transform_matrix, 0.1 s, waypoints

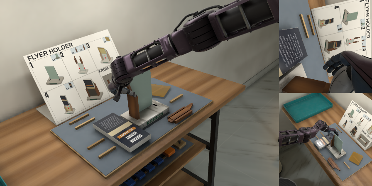R 609 -355 132, -21 -51 -84, 95 -30 -6, 57, tips 1 2 103, 18 71 106, 3 72 105, -11 72 103, -23 74 92. Base. Camera 204 427 634, 35 -80 -49, -93 -36 -8
matrix: 0.217 0.953 -0.212 0.609 0.809 -0.297 -0.508 -0.355 -0.546 -0.061 -0.835 0.132; gripper: 0.057; thumb: 0.001 0.002 0.103; index: 0.018 0.071 0.106; middle: 0.003 0.072 0.105; ring: -0.011 0.072 0.103; little: -0.023 0.074 0.092
base: 0.000 0.000 0.000

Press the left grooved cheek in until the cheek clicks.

matrix: 0.226 0.954 -0.197 0.609 0.812 -0.296 -0.503 -0.358 -0.538 -0.047 -0.842 0.130; gripper: 0.041; thumb: 0.017 0.005 0.105; index: 0.018 0.060 0.106; middle: 0.003 0.060 0.105; ring: -0.011 0.061 0.103; little: -0.023 0.063 0.092
base: 0.000 0.001 -0.001
